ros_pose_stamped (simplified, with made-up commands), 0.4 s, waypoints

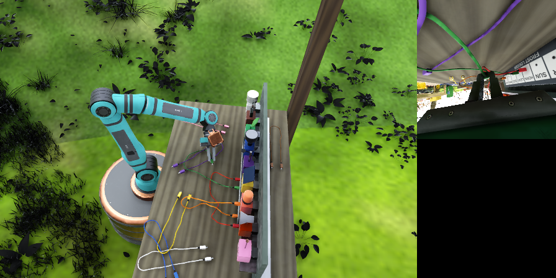R 479 -2 883, 27 -75 -61, 94 34 0, 14. Base. Camera 662 -924 2198, -14 62 -77, 97 23 2
pose: {position: {x: 0.4795, y: -0.0017, z: 0.8829}, orientation: {x: 0.514, y: 0.736, z: -0.254, w: 0.361}}
gripper: {position: 0.0138}
base: {forward: 0.0000, left: 0.0000, turn_left: 0.000}

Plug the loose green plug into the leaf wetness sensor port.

pose: {position: {x: 0.4868, y: 0.0280, z: 0.9507}, orientation: {x: 0.389, y: 0.824, z: -0.177, w: 0.372}}
gripper: {position: 0.0000}
